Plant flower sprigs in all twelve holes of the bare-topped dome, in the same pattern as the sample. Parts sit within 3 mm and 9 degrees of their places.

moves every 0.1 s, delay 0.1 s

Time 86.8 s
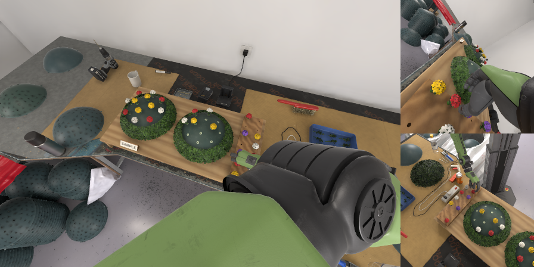C560 R549689319498591540409481538042t515518625i524575626m506575626r490540566e605597253 E467560

R500500500
hold
R500502500500501500500
R499506500500503500500
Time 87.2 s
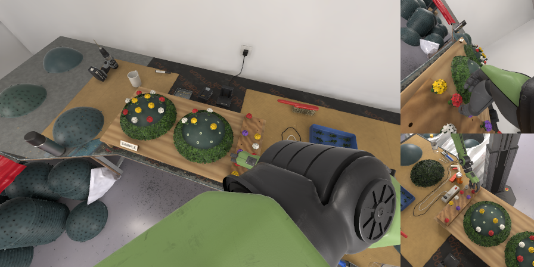C560 R549689318498591541410481538042t515518625i524575626m506575626r490540566e605597252 E467560

R499511500500505500500
R499515500500507500500
R499515499500506500500t500509500i500492500m500492500
R499512500500504500500t500514500i500487500m500487500
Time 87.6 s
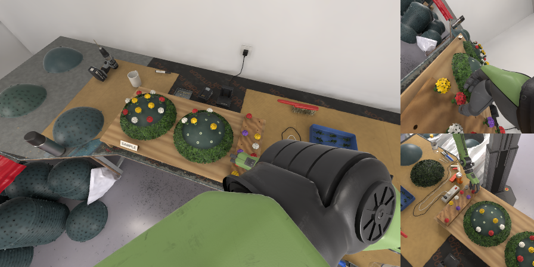C560 R549694319501591541412481544042t515518625i524575626m506575626r490540566e602602249 E467560

R500507500500503500500t500510500i500490500m500490500
Rt501504499i500497499m500498499
R500501500t501502499m500499499r500500499
R500501500
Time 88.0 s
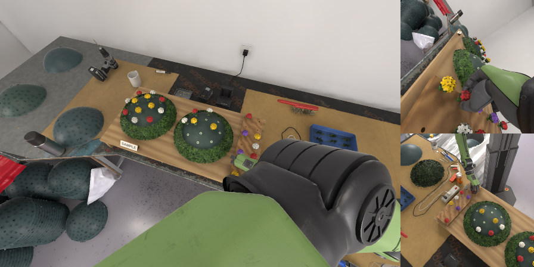C560 R549697319502591540415481548023t514527625i524565626m506566626r490540566e599605247 E467560

Rr500500498
hold
hold
R500494500500498500500
